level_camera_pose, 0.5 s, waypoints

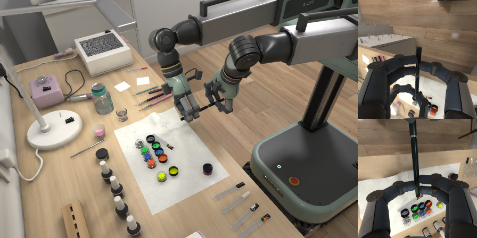R 1 547 573, 26 91 -31, 44 -40 -80, 3, tips 0 -11 128, 12 9 130, -12 10 130. L 86 533 629, -20 91 36, 45 41 -79, 3, tips 0 12 130, 12 -8 131, -12 -8 132. Camera 602, -4 69 72, 100 6 0
R500637393526591469544460420003t500500500i500500500m500500500 L521633407480591536545541421003t500500500i500500500m500500500

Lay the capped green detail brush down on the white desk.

R500636394519591464544460420000t500513491i500490494m500489494 L520633406480591536545541421000t500484488i500514491m500513492
